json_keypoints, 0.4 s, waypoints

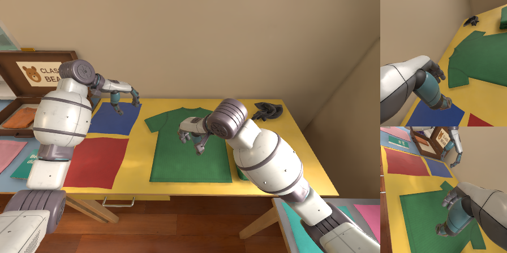R 571 -5 905, 0 -1 -100, 75 66 0, 60, tips 22 18 153, 30 98 155, 6 97 155. L 785 301 915, 0 0 -100, -75 66 0, 60, tips 22 -18 153, 30 -98 155, 6 -97 155. Base. Head 0 48. Camera 203 0 1423, 67 0 -74, 0 -100 0
{"right": {"points": [570.3, -4.6, 1025.4, 540.9, -31.7, 905.4, 600.8, 20.7, 905.4], "thumb": [21.6, 17.8, 153.3], "index": [29.7, 98.2, 155.0], "middle": [5.9, 97.3, 154.5]}, "left": {"points": [785.1, 301.2, 1035.4, 755.0, 327.4, 915.4, 814.6, 274.8, 915.3], "thumb": [21.6, -17.7, 153.3], "index": [29.7, -98.2, 155.0], "middle": [6.0, -97.2, 154.5]}, "base": [0.0, 0.0, 0.000], "head": [0.002, 0.837]}

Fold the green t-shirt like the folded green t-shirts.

{"right": {"points": [546.7, 61.3, 1003.4, 532.2, 38.2, 883.4, 560.7, 85.1, 883.5], "thumb": [21.5, 32.1, 153.3], "index": [29.7, 84.9, 155.0], "middle": [5.9, 85.9, 154.6]}, "left": {"points": [814.1, 274.9, 1008.3, 800.0, 298.3, 888.3, 828.4, 251.4, 888.3], "thumb": [21.6, -32.1, 153.3], "index": [29.7, -84.9, 155.0], "middle": [6.0, -85.8, 154.5]}, "base": [0.1, 0.0, 0.000], "head": [0.004, 0.837]}
